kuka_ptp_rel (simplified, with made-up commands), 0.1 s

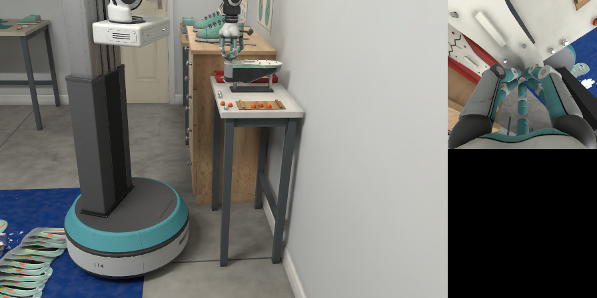R joints -33 25 120 0 34 -166, 442 257 976, 0 0 -100, -95 -32 0, 19, tips 0 -18 146, 17 -5 147, 11 14 146, -10 14 146, -16 -5 146. Torso joints 772. Camera 830 -1531 1379, -20 88 -43, 97 23 3

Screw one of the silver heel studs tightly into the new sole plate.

GRIP(19.3)
